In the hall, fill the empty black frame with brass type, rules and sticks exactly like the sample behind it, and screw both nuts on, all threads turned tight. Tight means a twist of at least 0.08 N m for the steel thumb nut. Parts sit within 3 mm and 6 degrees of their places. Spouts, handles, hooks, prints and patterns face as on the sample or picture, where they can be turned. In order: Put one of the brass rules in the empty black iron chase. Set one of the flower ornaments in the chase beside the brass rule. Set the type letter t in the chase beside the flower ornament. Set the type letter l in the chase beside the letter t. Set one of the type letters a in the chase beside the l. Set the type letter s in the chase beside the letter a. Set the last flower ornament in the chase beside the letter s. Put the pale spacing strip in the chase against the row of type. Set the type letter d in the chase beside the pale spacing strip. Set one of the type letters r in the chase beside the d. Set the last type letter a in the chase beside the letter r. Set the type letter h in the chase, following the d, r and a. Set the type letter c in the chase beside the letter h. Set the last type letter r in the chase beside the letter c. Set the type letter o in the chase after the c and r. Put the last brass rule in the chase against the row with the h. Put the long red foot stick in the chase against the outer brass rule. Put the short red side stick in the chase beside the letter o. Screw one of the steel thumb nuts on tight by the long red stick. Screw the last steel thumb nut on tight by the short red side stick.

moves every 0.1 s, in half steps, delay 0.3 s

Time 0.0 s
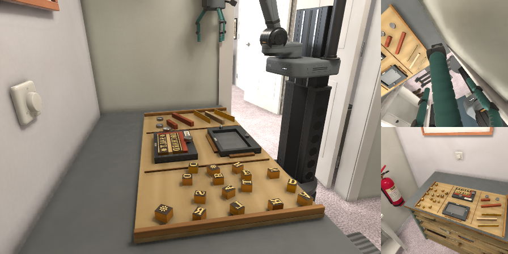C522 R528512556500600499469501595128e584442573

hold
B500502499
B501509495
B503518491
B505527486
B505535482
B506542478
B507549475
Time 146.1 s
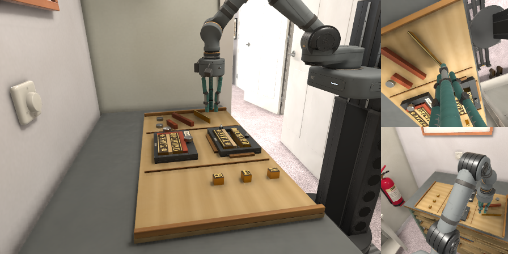C522 R516575498500600500588500548026e560464493

R490510517
hold
hold
hold
hold
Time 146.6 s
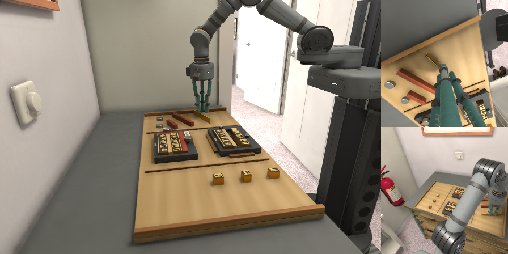C522 R510580509500600500589500545026e555469500

hold
R501500498
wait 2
R498506499
R497510498499500502500
R498512496
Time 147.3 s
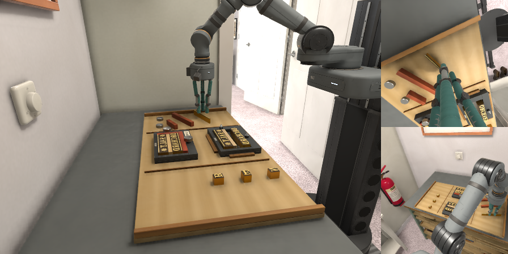C522 R510580509500600500589500545026e555469500

R501512498
R500510500
hold
hold
R500500500500500500482
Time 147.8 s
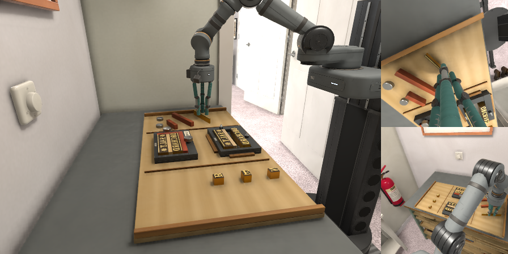C522 R510583508499600500589501545026e554471500

hold
hold
hold
hold
hold
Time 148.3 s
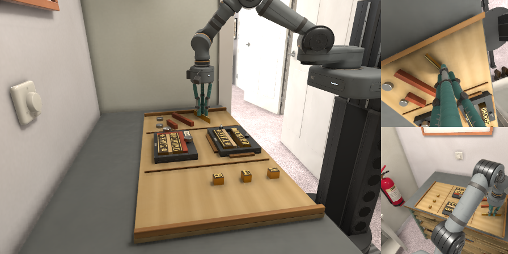C522 R510583508499600500589501545014e554471500

hold
R500500500500500500504
hold
hold
hold
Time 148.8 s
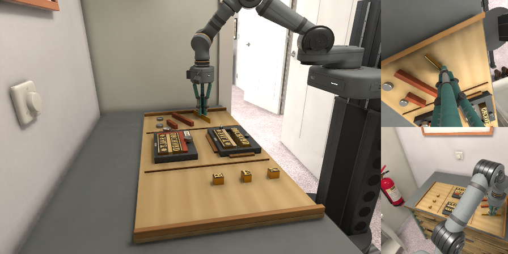C522 R510583508499600500589501545012e554471500

hold
R503494495500502500500
R509484484
R519466460500506500500
R533452436500510500500
R544454412500512500500
R551468396501514498500
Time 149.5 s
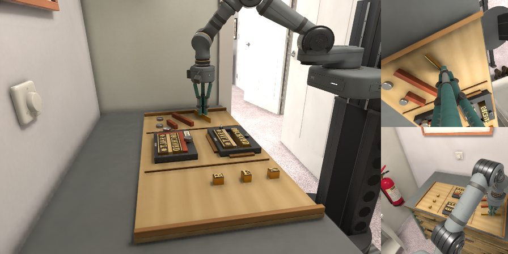C522 R511581506499600499590501544012e557468497

R554484391501516498500
R554496391499516497500
R554500391498516499500
R554500391498514499500
R554502391500514500500
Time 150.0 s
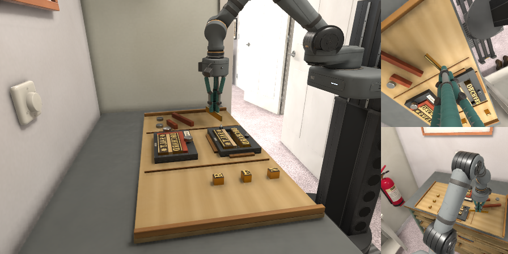C522 R524573480499600500595501532012e569458478

R553504392500516500500
R545504406498514499500
R537504424498510499500
R523502453498506499500
R511502477
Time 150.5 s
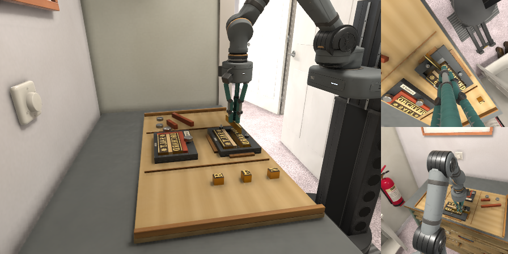C522 R539574451499600500598501518012e579456459

R504500493498502499500
hold
hold
hold
hold
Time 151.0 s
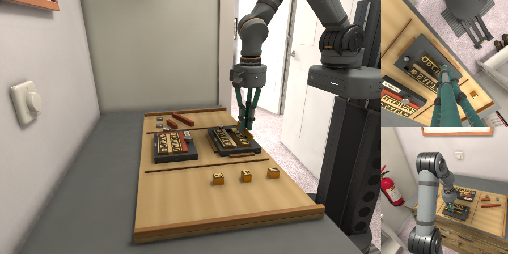C522 R544574442500600499599500514012e581457455

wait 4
R502500501502500501500
R502500501502498501500
R502504501
R502508501
R500506500
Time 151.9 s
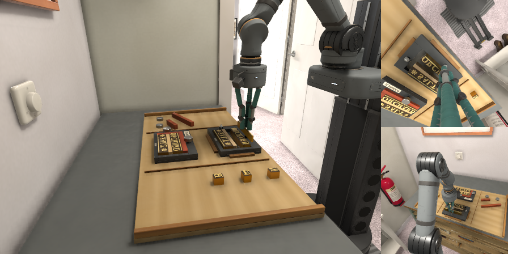C522 R544574442499600500599501514012e581457455

R498504499
hold
R496502500
R491508499
R489514498
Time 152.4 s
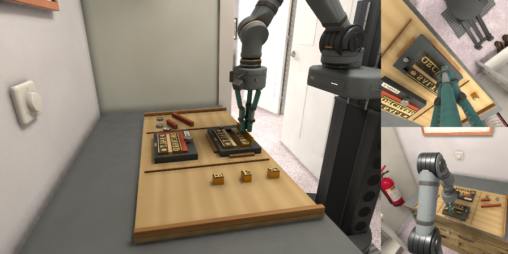C522 R544576442499600500599501515012e580458455

R487512499
R485510498
R485508498
R483506497
R487502499
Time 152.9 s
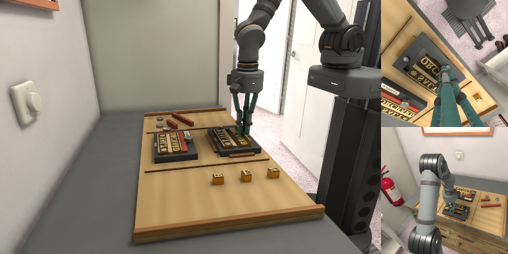C522 R541579442500600500599500514012e577460454

R489500498
R497500498
R499502497
hold
R500500500
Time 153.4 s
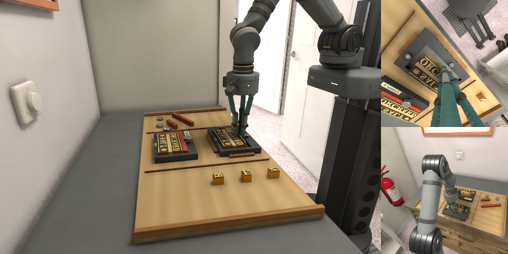C522 R538580442500600500599500514012e575462454

hold
hold
R500500500500500500510
R500500500500500500507
hold
hold
